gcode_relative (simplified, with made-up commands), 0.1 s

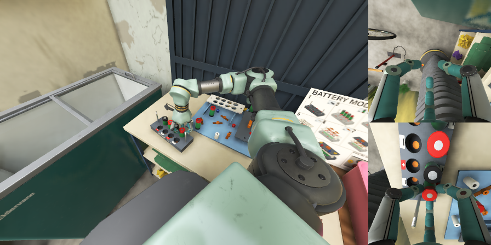R 421 -288 892, 0 0 -100, -18 -98 0, 29, tips 0 -22 145, 19 12 145, -20 11 146. L 390 328 1063, 0 0 -100, 87 -49 0, 39, tips 0 28 146, 24 -14 147, -24 -13 146. Base. Head -37 47. Camera 88 -47 1392, 54 -41 -73, -60 -80 0

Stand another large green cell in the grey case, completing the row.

T1 G91 G1 X-0.5 Y0.4 Z0.1 A-0.4 B0.3 C0.0 S31.6
T2 G91 G1 X0.0 Y0.0 Z0.0 A0.0 B0.0 C0.0 S39.8
